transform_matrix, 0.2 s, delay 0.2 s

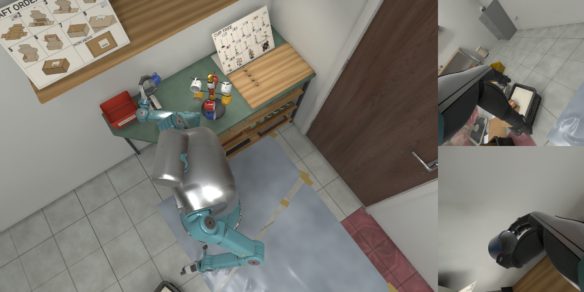R 80 -679 1042, -81 -55 -20, 42 -79 44, 51, tips 16 14 124, 25 80 125, 6 79 125. L 189 360 734, 0 0 -100, -100 0 0, 96, tips 15 12 123, 21 -106 124, 4 -106 125. Base. Camera -9 413 2586, -9 -35 -93, -94 33 -3
right matrix: 0.399 0.424 -0.813 0.080 -0.269 -0.793 -0.546 -0.679 -0.876 0.437 -0.202 1.042; gripper: 0.051; thumb: 0.016 0.014 0.124; index: 0.025 0.080 0.125; middle: 0.006 0.079 0.125
left matrix: 0.001 -1.000 -0.002 0.189 -1.000 -0.001 0.001 0.360 -0.001 0.002 -1.000 0.734; gripper: 0.096; thumb: 0.015 0.012 0.123; index: 0.021 -0.106 0.124; middle: 0.004 -0.106 0.125
base: 0.000 0.000 0.000

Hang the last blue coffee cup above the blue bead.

right matrix: 0.358 0.174 -0.917 -0.019 -0.356 -0.883 -0.307 -0.689 -0.863 0.436 -0.254 1.009; gripper: 0.037; thumb: 0.015 0.031 0.122; index: 0.024 0.072 0.124; middle: 0.006 0.071 0.123
